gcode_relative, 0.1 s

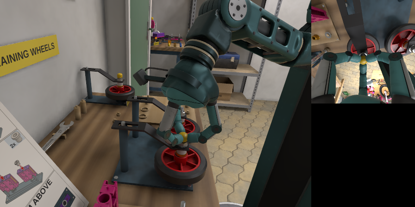R 397 -37 92, 0 0 -100, -97 -26 0, 13, tips 0 -15 135, 14 8 135, -12 7 136. Base. Camera 615 218 329, -46 -78 -43, -87 49 4

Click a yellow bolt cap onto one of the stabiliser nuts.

G91 G1 X0.1 Y0.0 Z1.0 A0.0 B0.0 C0.0 S10.3
